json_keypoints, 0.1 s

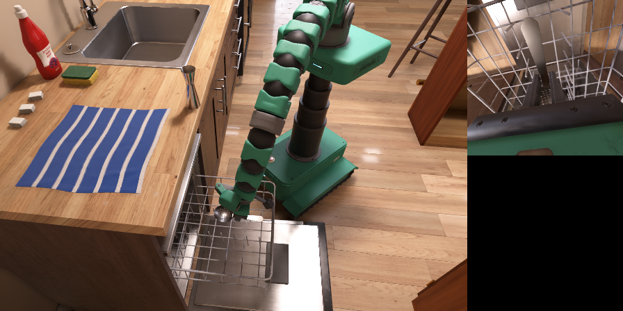R 664 243 548, 10 -10 -99, 71 71 0, 17. Camera 1003 668 1477, -40 -53 -75, -79 62 -1
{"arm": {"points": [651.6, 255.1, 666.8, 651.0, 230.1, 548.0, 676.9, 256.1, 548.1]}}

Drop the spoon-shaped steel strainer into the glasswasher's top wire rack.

{"arm": {"points": [651.5, 255.9, 648.1, 656.8, 236.7, 529.4, 671.0, 251.0, 529.4]}}
